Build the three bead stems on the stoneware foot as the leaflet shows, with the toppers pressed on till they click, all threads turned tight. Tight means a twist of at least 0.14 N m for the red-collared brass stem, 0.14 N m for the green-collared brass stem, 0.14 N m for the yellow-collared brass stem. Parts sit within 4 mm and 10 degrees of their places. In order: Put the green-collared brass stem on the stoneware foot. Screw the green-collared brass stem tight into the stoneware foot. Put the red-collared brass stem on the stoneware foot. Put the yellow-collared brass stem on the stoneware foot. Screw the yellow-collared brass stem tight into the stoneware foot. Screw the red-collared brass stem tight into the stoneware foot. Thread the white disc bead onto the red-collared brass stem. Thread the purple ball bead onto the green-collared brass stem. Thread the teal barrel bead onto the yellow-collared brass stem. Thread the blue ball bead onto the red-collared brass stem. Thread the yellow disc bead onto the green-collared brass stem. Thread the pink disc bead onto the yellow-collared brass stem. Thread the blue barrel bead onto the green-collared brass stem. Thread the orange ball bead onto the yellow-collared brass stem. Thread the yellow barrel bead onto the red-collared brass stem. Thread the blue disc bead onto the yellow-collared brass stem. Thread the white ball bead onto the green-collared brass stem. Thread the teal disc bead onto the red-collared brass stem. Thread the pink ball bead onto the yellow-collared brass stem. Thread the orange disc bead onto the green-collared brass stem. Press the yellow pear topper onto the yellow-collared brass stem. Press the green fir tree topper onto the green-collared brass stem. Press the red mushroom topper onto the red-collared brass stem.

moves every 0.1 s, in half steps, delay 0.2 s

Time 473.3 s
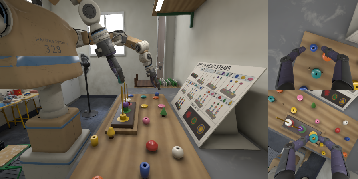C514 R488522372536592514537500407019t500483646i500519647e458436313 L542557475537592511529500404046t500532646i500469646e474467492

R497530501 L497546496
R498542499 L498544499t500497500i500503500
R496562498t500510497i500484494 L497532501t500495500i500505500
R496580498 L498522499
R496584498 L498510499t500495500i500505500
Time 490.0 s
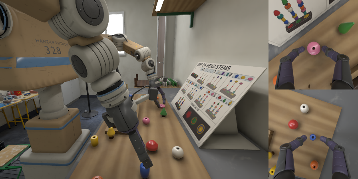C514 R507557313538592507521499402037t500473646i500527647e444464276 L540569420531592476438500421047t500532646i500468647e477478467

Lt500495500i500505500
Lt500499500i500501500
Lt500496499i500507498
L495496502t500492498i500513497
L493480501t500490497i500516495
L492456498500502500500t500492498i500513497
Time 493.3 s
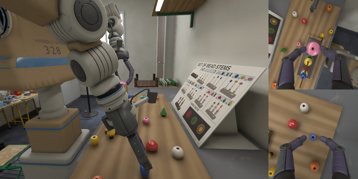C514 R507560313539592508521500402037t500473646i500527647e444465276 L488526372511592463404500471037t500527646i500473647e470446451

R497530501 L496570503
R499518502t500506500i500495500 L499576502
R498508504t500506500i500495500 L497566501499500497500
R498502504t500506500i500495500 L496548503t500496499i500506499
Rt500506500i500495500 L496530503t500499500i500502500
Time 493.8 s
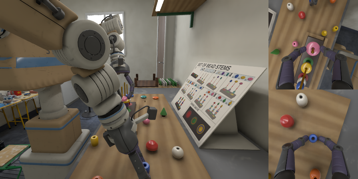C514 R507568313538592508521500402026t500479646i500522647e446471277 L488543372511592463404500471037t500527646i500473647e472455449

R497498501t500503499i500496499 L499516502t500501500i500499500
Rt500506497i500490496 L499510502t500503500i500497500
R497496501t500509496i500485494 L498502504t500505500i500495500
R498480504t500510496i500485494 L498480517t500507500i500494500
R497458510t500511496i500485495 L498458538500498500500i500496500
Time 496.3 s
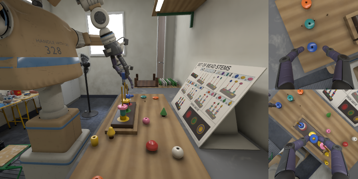C514 R489521392532592523560500420019t500483646i500519646e461438325 L493556473536592484460500408053t500535646i500465647e448466529

R496498498
hold
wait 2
R498498495 L497496496
L499496493
R498496495
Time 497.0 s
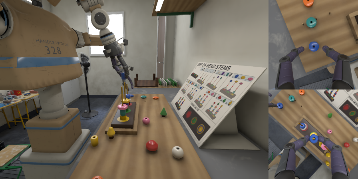C514 R489521394532592524560500420019t500483646i500519646e461438327 L493557474536592485460500408053t500535646i500465647e447467529

R497496496
hold
hold
R498506499
R499514502
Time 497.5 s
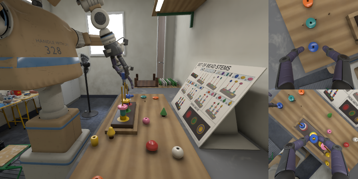C514 R489521393532592524560500420019t500483646i500519646e461438326 L493557474536592485460500408053t500535646i500465647e448467529

R499520502
R498522499e505510507
R496532498
R497544496
R496558498
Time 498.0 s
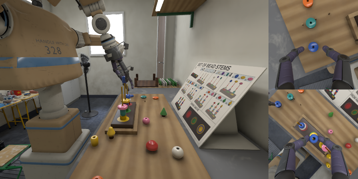C514 R489526393532592524560500420019t500483646i500519646e463441327 L493557474536592485460500408053t500535646i500465647e448467529

R499566497
R498558499500500500500
R496542498t500507497i500488496
R496526498t500502499i500496499
R496514498t500499500i500501500
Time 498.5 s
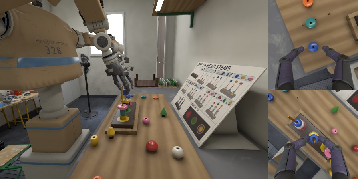C514 R489542393531592523560500420019t500483646i500519646e466450329 L493557474536592485460500408053t500535646i500465647e448467529

R496508498t500497500i500503500
R498500499t500495500i500505500
R499474497t500491500i500507500
R497446496t500494500i500504500
R497418489i500501500
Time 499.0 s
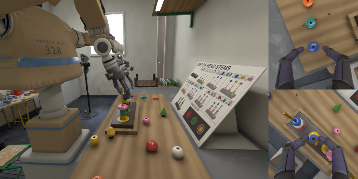C514 R489545394531592523560500420028t500479646i500523647e467454330 L493557474536592485460500408053t500535646i500465647e448467529

R495408475500502500500
R490418441500504500500
R486440407500508500500t500494500i500505500
R484464381500512500500e462476396
R484486372499514502500e457492392
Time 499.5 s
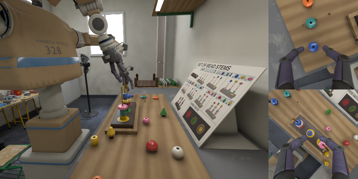C514 R488525385532592523558500419035t500474646i500526647e462441322 L493557474536592484460500408053t500535646i500465647e448467529

R482504371499516502500t500499500e455508393
R480514370499518502500
R482522371499520502500
R484530372497520501500
R484540372498520499500
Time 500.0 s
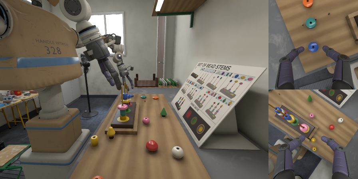C514 R484524352535592519546501411046t500469646i500531647e450440292 L493557474536592485460500408053t500535646i500465647e448467529

R483546378498520499500e425554415
R483554382500520500500
R483560390499518502500
R487566405497516501500
R490568425498514499500
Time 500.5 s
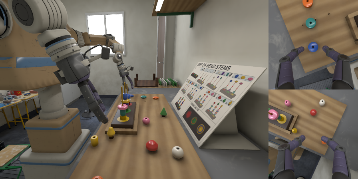C514 R481537320537592513530501405046t500469646i500531647e431454269 L493557474536592485460500408053t500535646i500465647e448467529

R491564448498510499500
R493558467498506499500
R497542485
R497530494500502500500
R498512499
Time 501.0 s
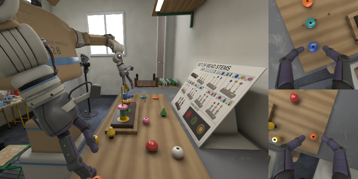C514 R479554304538592508521500402046t500469646i500531647e419467261 L493557473536592485460500408053t500535646i500465647e448467529

hold
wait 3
R499498502
R500498504
hold
R499496502
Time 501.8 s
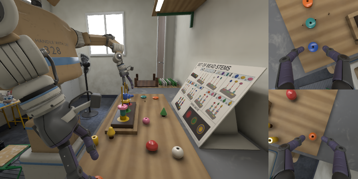C514 R479557304538592508521500402046t500469646i500531647e419469261 L493557473536592485460500408053t500535646i500465647e448467529

hold
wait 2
R497500501
R497518501
R497538501
R498548499
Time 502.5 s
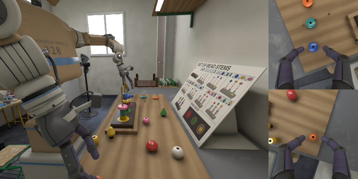C514 R479557304538592508521500402046t500469646i500531647e420469261 L493557473536592485460500408053t500535646i500465647e448467529

R498544499501500498500t500505500i500495500
R497532501
R497520501t500505500i500495500
R497508501t500505500i500495500
R497502501t500505500i500495500
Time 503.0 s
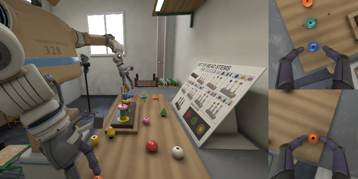C514 R479569304538592508521500402037t500473646i500527647e422474262 L493557473536592485460500408053t500535646i500465647e448467529

Rt500505500i500495500
R500498500t500501500i500498500
Rt500504499i500493498
R497496501t500508497i500487496
R496480503t500510496i500484494
R499456506i500486495
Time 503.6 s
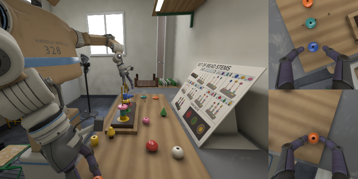C514 R479569304538592508521500402030t500477646i500524647e422474262 L493557474536592485460500408053t500535646i500465647e448467529

R502428522t500511497i500485495
R505410539
R507402560
R509400577
R511408591e588424560
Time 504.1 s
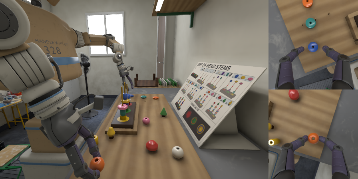C514 R479557308539592509521500402027t500478646i500522646e423469262 L493557473536592485460500408053t500535646i500465647e448467529

R511414603e595414582
R512424610
R513434613
R513444613
R512450615
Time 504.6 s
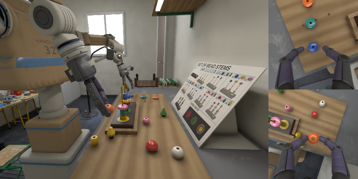C514 R483534332539592508521500402027t500478646i500522646e443450279 L493557474536592485461500408053t500535646i500465647e448467529

R510462609e540456609
R510472598
R509482582
R508490563
R505496543
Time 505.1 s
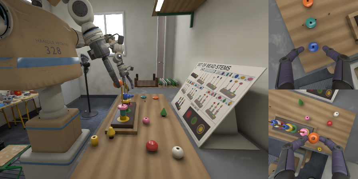C514 R486523361538592508520500402027t500478646i500522646e456437307 L493557474536592485460500408053t500535646i500465647e448467529

R500498530
R499498515
R498498504
hold
hold
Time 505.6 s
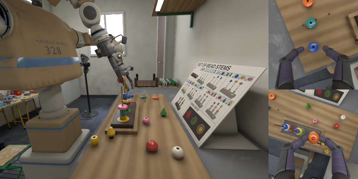C514 R488522373538592508521500402027t500478646i500522646e459436318 L493557474536592485460500408053t500535646i500465647e448467529

hold
hold
R497498494
hold
hold
hold
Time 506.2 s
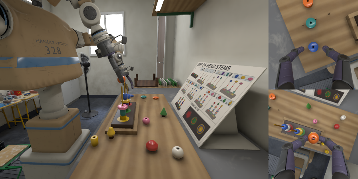C514 R488522372538592508521500402027t500478646i500522646e459437318 L493557474536592485460500408053t500535646i500465647e448467529

R496506498
R496514500
R496520500
R496522498
R497530496
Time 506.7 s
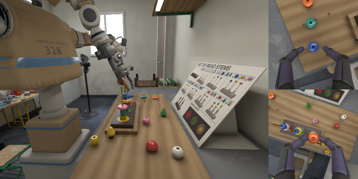C514 R488524372538592508521500402027t500478646i500522646e460438318 L493557474536592485460500408053t500535646i500465647e448467529

R497542496
R496556498
R496564498
R498554499
R496540498t500508497i500489497
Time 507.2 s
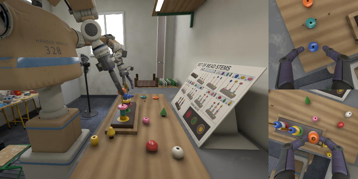C514 R488536372538592508521500402027t500478646i500522646e463445320 L493557474536592485460500408053t500535646i500465647e448467529

R497526496t500503499i500496499
R496516498t500499500i500501500
R498508499t500497500i500503500
R496500498t500495500i500504500
R495474493500498500500t500492500i500507500e492476494
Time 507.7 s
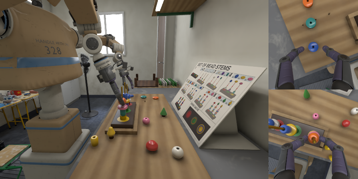C514 R488545372538592508521500402030t500477646i500524647e466453321 L493557474536592485460500408053t500535646i500465647e448467529

R488452485500494500500t500494500i500505500
R474454464500484500500i500503500
R456476441500472500500
R446512422500460500500
R440542412500450500500t500501500i500499500
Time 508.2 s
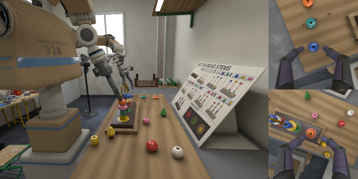C514 R484538367538592511529500404044t500469646i500530647e464447316 L493557474536592484460500408053t500535646i500465647e448467529

R443560416500448500500t500504499i500494499
R450560428500454500500t500504500i500496500
R457554439499464502500t500504499i500495499
R466544453500474500500t500499500i500500501
R476532467500482500500t500500501i500501500
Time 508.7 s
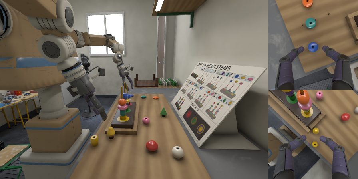C514 R470550347530592526565500424037t500473646i500526646e451461283 L493557474536592485460500408053t500535646i500465647e448467529

R484522478498490499500
R490510488t500501500
R495502497500498500500
hold
hold
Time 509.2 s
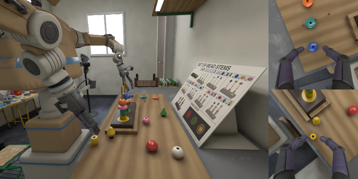C514 R466557341527592528572500431037t500473646i500527646e439470271 L493557474536592485460500408053t500535646i500465647e448467529

hold
hold
R499496502
hold
R499498502
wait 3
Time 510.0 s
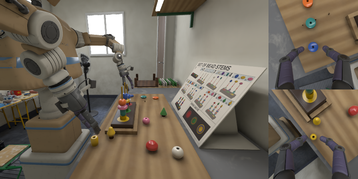C514 R466557341527592528573500432037t500473646i500527646e439470272 L493557474536592485460500408053t500535646i500465647e448467529

hold
R498500499
R500516500
R500536500
R498544499e504526505
R498540499t500505500i500496500
R498530499
R498518499t500505500i500496500
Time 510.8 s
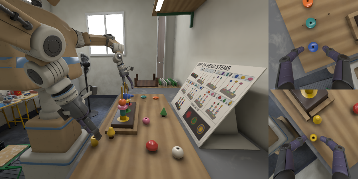C514 R466563341527592528573500432037t500473646i500527646e440475272 L493557474536592485460500408053t500535646i500465647e448467529

R498510499t500505500i500496500
R497504501t500505500i500496500
R497500501t500505500i500496500
Rt500505500i500496500
Rt500502499i500495499
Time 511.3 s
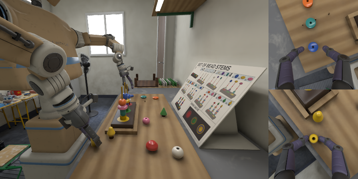C514 R466569341527592528573500432023t500481646i500521646e440478272 L493557474536592485460500408053t500535646i500465647e448467529

R498496499t500506497i500490496
R499480502t500509496i500485494
R499458506i500486495
R503432520
R510412532
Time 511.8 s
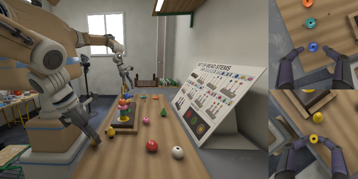C514 R466566342527592529573500432020t500483646i500519646e440477272 L493557474536592485460500408053t500535646i500465647e448467529

R516400551
R520396565e557406573
R524402578e553400589
R527410586e543412595
R530418597
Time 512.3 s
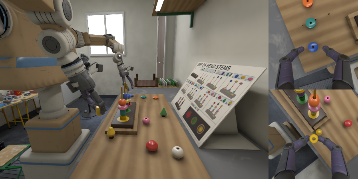C514 R470543353527592528573500432020t500483646i500519646e450460282 L493557474536592485460500408053t500535646i500465647e448467529

R532426603
R534440608
R536452612
R535468613
R536482612
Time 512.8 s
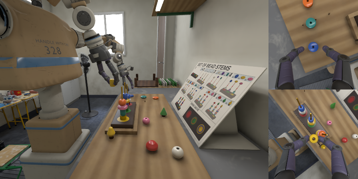C514 R479525380527592528573500432020t500483646i500519646e459442307 L493557474536592485460500408053t500535646i500465647e448467529

R535500602e511506603
R530514586
R523520568
R518524552
R514520534
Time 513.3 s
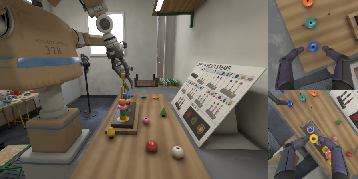C514 R488524407526592528573500432020t500483646i500519646e463441334 L493557474536592485461500408053t500535646i500465647e448467529

R507514522
R502506510
hold
hold
hold
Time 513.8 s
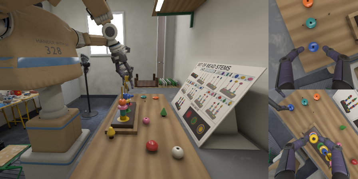C514 R491528415527592528573500432020t500483646i500519646e463445344 L493557474536592485460500408053t500535646i500465647e448467529

hold
R497498496
R497498494
hold
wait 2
R497504501 L498496499
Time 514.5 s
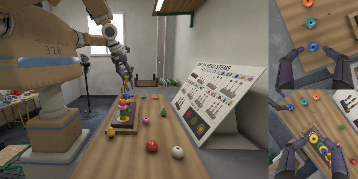C514 R491528414527592528573500432020t500483646i500519646e463445343 L493557474536592485460500408053t500535646i500465647e448467529

R497512501 L498500499
R496520500 L498518499
R496524498 L499540497
R496536498 L499550497
R498546499 L501546498t500495500i500505500
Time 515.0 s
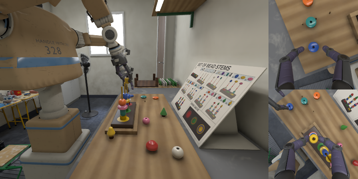C514 R491532414527592528573500432020t500483646i500519646e464447344 L493560474536592485461500408053t500535646i500465647e448468529

R496548498 L499534497
R496540498t500507497i500490497 L496518498t500495500i500505500
R498530499t500502499i500497499 L496508498t500494500i500505500
R499518497t500499500i500501500 L498504499t500494500i500506500
R499508497t500497500i500503500 Lt500494500
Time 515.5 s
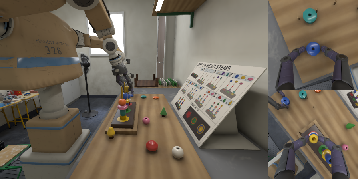C514 R491544415527592528573500432020t500483645i500520646e466455346 L493570474536592485460500408043t500530646i500470647e450474527

R499500497t500495500i500505500 Lt500494500i500506500
R498474499t500492500i500506500 Lt500498499i500502499
R499446497t500494500i500503500 L499498497t500495498i500508498
R501426489 L498482495t500491497i500514496
R505422478500502500500 L498458487500502500500t500489497i500517496
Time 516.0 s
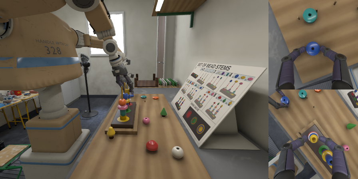C514 R491542415527592529573500432033t500476646i500525646e466455346 L493570474536592484461500408039t500527647i500471647e450474528

R519440447500504500500 L495432466498504499500t500492498i500511497e512458486
R536466415500508500500t500495500i500505500 L493414444500508500500t500495499i500506499e531446471
R548492392500512500500 L494410422502516501500i500507499e541442456
R552510385500516500500 L496412405502524501500t500493498i500509498e550444440
R551522387499520502500 L494422395500528500500t500492498i500511497e549444429
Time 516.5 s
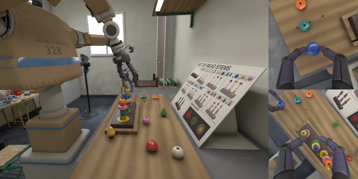C514 R497528401528592527570500428040t500471646i500528646e464445335 L493555465535592482456500410037t500526646i500472647e453467525

R551526387499522502500 L493428388500532500500t500491498i500513497e546444420
R552532385500524500500 L492436385500534500500i500514496e541450413
R548534387499524497500 L493440384500534500500t500490497i500516496
R548540387498524499500 L492446378500534500500t500493498i500511497
R550542388498524499500 L493448376500536500500t500496499i500507499
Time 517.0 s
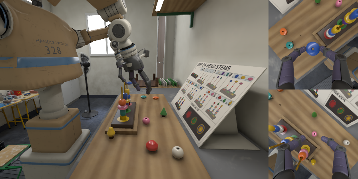C514 R511536371532592522555501417045t500469646i500531646e464450313 L492537437529592474434500425037t500526646i500473646e465452506

R550546393500524500500 L493454376498536499500
R546546400501522498500 L493458379498534499500t500495499
R541546404499520497500 L494462375498534499500i500507498
R537542416498516499500 L493466376500534500500
R529536432498512499500 L492474385500528500500i500508498e497492403
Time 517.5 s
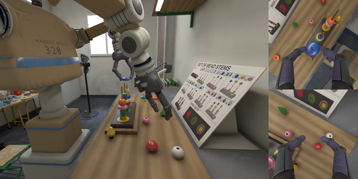C514 R525548343536592515537501407045t500469646i500531646e462459301 L490525405520592467414500450038t500526646i500472647e471444482

R523528449 L493484401498520499500e492496412
R515518463499504497500 L495492418498514499500t500494498i500509498
R509510478501504498500 L497498437498510499500t500493498i500510498
R503504490 L496504455498506499500t500494498i500509498
L496506473498504499500t500495499i500507498
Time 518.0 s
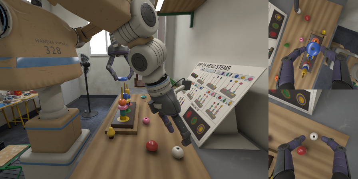C514 R532556328537592512529500404045t500469646i500531646e461466297 L489521377512592464405500468037t500526646i500472647e470442457

R498496504 L497502489
L496500498
L497498501498500499500
hold
hold
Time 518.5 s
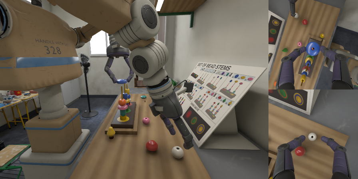C514 R532557327538592511529500404045t500469646i500531646e461466297 L489523372511592463404500471037t500526646i500472646e469444450

hold
R497496505 L499498506
R496496507 L498498508
L498498508
hold
hold
